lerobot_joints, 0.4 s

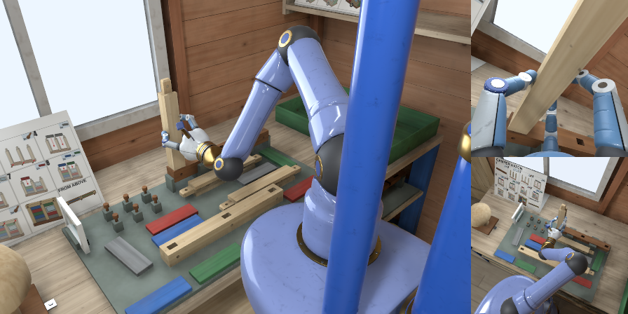R joints 34 65 39 127 -14 -87 55, 637 17 988, 100 1 0, 1 -100 0, 47, tips 0 -29 148, 27 20 148, -26 20 148. Torso joints 581. Base. Camera -272 500 1519, 67 -52 -53, -63 -78 -3
{"j1.pos": 34.5, "j2.pos": 65.1, "j3.pos": 38.5, "j4.pos": 127.0, "j5.pos": -13.5, "j6.pos": -87.1, "j7.pos": 55.0, "grip.pos": 33, "thumb_x.pos": 0.0, "thumb_y.pos": -28.9, "thumb_z.pos": 147.7, "index_x.pos": 26.7, "index_y.pos": 19.8, "index_z.pos": 147.6, "middle_x.pos": -26.4, "middle_y.pos": 19.7, "middle_z.pos": 147.8, "t1.pos": 580.6, "forward.pos": 0.0, "left.pos": 0.0, "turn_left.pos": 0.0}

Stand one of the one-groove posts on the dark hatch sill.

{"j1.pos": 34.6, "j2.pos": 65.1, "j3.pos": 38.4, "j4.pos": 127.5, "j5.pos": -13.7, "j6.pos": -87.4, "j7.pos": 55.0, "grip.pos": 37, "thumb_x.pos": 0.0, "thumb_y.pos": -31.4, "thumb_z.pos": 147.8, "index_x.pos": 29.6, "index_y.pos": 21.6, "index_z.pos": 147.7, "middle_x.pos": -29.2, "middle_y.pos": 21.5, "middle_z.pos": 148.3, "t1.pos": 580.5, "forward.pos": 0.1, "left.pos": 0.0, "turn_left.pos": 0.0}
